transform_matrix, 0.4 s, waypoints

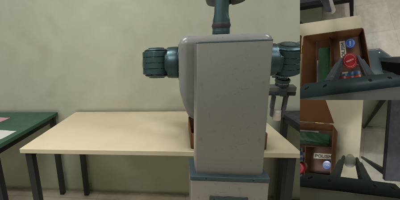R 438 -376 150, 18 0 -98, -7 -100 -1, 41. L 378 -142 111, 1 -37 -93, -100 -3 0, 57. Base. Camera -833 147 535, 97 13 -23, 12 -99 -4
right matrix: 0.982 -0.071 0.176 0.438 -0.072 -0.997 0.001 -0.376 0.175 -0.014 -0.984 0.150; gripper: 0.041
left matrix: 0.024 -1.000 0.011 0.378 -0.930 -0.026 -0.368 -0.142 0.368 -0.002 -0.930 0.111; gripper: 0.057
base: 0.000 0.000 0.000

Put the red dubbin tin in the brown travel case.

right matrix: 0.982 -0.070 0.176 0.439 -0.072 -0.997 0.000 -0.375 0.175 -0.013 -0.984 0.150; gripper: 0.037
left matrix: 0.000 -1.000 0.001 0.370 -0.927 0.000 -0.375 -0.165 0.375 0.000 -0.927 0.047; gripper: 0.052
